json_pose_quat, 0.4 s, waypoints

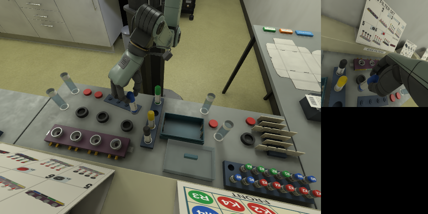R 248 -456 182, 0 2 -100, -14 -99 -2, 19, tips 20 37 148, 31 75 150, 8 74 150, -13 50 68. Base. Camera 572 -648 622, -38 43 -82, 73 68 2
{"arm": {"position": [0.248, -0.456, 0.182], "rotation": [0.009, -0.998, 0.068, -0.001], "gripper": 0.019, "thumb": [0.020, 0.037, 0.148], "index": [0.031, 0.075, 0.150], "middle": [0.008, 0.074, 0.150], "ring": [-0.013, 0.050, 0.068]}, "base": [0.000, 0.000, 0.000]}

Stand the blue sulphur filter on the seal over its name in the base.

{"arm": {"position": [0.193, -0.543, 0.194], "rotation": [0.002, -1.000, 0.017, 0.001], "gripper": 0.004, "thumb": [0.021, 0.055, 0.143], "index": [0.029, 0.065, 0.147], "middle": [0.008, 0.066, 0.146], "ring": [-0.013, 0.051, 0.067]}}
